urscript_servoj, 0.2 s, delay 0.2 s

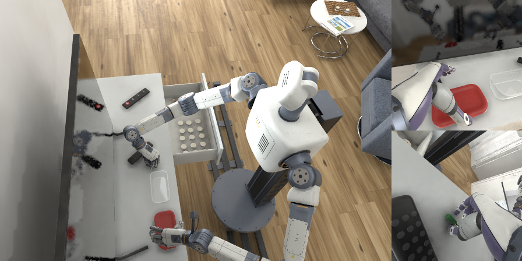R joints 50 23 -44 49 -94 99 37, 571 -181 236, 18 33 -93, -87 49 1, 17, tips 15 25 124, 15 69 126, 6 44 74, -10 41 66, -21 39 59. L joints 48 56 -72 101 46 -23 65, 580 160 311, 9 -58 -81, -99 4 -14, 96, tips 15 19 119, 21 -112 121, 4 -113 121, -12 -114 118, -28 -111 98. Torso joints 713. Base. Camera 614 446 1568, -21 -49 -85, -95 31 6
servoj([0.8743, 0.4014, -0.7735, 0.8620, -1.6392, 1.7363, 0.6490]) # right
rq_move(211) # right
set_thumb([0.015, 0.025, 0.124]) # right
set_index([0.015, 0.069, 0.126]) # right
set_middle([0.006, 0.044, 0.074]) # right
set_ring([-0.010, 0.041, 0.066]) # right
set_little([-0.021, 0.039, 0.059]) # right
servoj([0.8389, 0.9695, -1.2618, 1.7628, 0.8001, -0.4028, 1.1341]) # left
rq_move(0) # left
set_thumb([0.015, 0.019, 0.119]) # left
set_index([0.021, -0.112, 0.121]) # left
set_middle([0.004, -0.113, 0.121]) # left
set_ring([-0.012, -0.114, 0.118]) # left
set_little([-0.028, -0.111, 0.098]) # left
set_torso([0.713])
set_base([0.000, 0.000, 0.0000])

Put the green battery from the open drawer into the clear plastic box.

servoj([0.8731, 0.4003, -0.7746, 0.8610, -1.6409, 1.7322, 0.6492]) # right
rq_move(226) # right
set_thumb([0.015, 0.030, 0.124]) # right
set_index([0.015, 0.064, 0.126]) # right
set_ring([-0.010, 0.041, 0.065]) # right
servoj([0.8395, 0.9695, -1.2625, 1.7620, 0.8014, -0.4019, 1.1333]) # left
set_thumb([0.015, 0.020, 0.118]) # left
set_index([0.021, -0.116, 0.119]) # left
set_ring([-0.012, -0.114, 0.117]) # left
set_little([-0.029, -0.111, 0.097]) # left
